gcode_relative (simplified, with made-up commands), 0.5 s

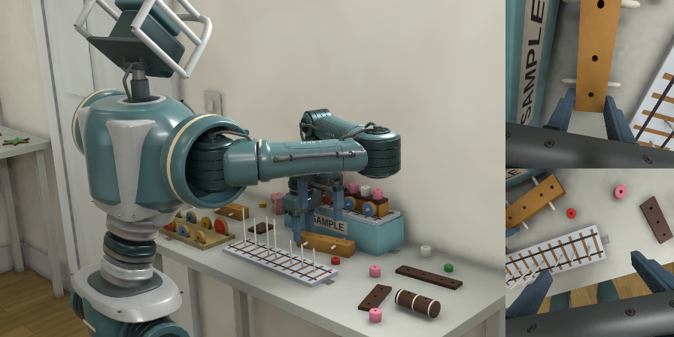R 406 -122 173, 0 0 -100, 0 -100 0, 110. L 495 53 30, 0 0 -100, -99 -17 0, 39. Base. Camera -650 -1330 762, 56 78 -29, 80 -60 -6

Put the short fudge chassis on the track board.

T2 G91 G1 X1.8 Y-14.1 Z-0.7 A0.1 B-0.4 C0.0 S37.8
